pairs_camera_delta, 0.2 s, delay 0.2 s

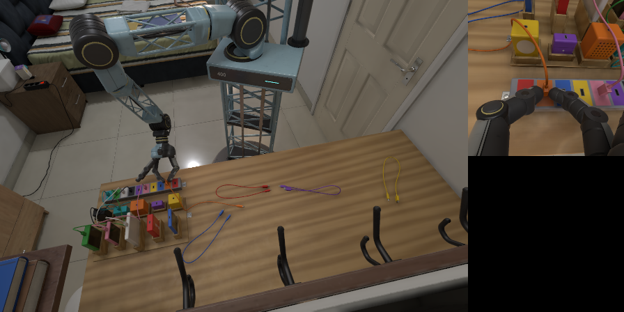R -337 112 1114, 9 99 8, -99 9 -8, 7, tips 0 -16 175, 30 126 156, 0 14 177, -30 126 155. Camera 1016, -4 -58 -81

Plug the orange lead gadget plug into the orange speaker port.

position x=-3 y=-40 z=-19 grip=+4 thumb thumb_x=+0 thumb_y=-2 thumb_z=+0 index index_x=+0 index_y=+0 index_z=+0 middle middle_x=+0 middle_y=+1 middle_z=+0 ring ring_x=+0 ring_y=+0 ring_z=+0
